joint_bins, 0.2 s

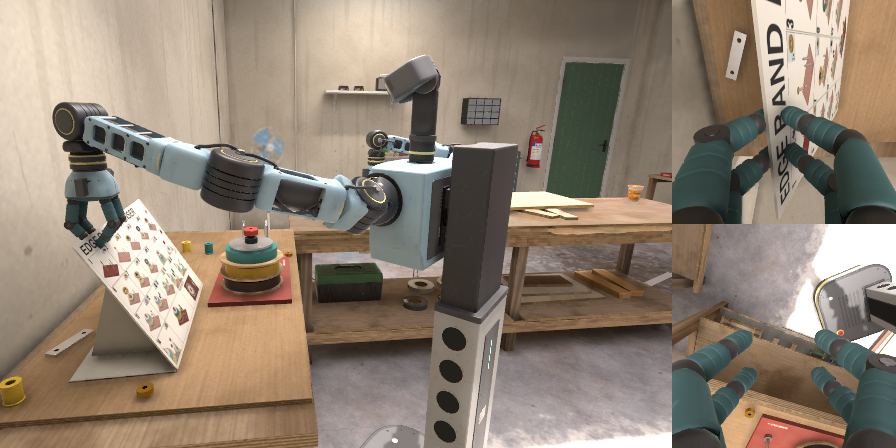R joints 117 78 -99 124 -75 102 68, 371 -302 1024, 0 0 -100, -93 37 0, 50, tips 19 -33 131, 19 33 131, -19 32 131, -19 -33 131. L joints 136 70 -122 55 -85 107 -153, 429 605 1085, 0 0 -100, -70 -72 0, 0, tips 19 5 129, 19 -10 131, -19 -8 131, -19 7 131. Torso joints 655. Base. Camera -389 917 1322, 59 -77 -26, -79 -61 2

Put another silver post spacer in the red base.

128 128 128 128 128 128 128 114 128 128 128 128 128 128 128 128 128 128 128 128 128 128 128 129 128 128 129 0 128 118 120 128 143 112 128 143 114 128 113 112 128 128 128 128
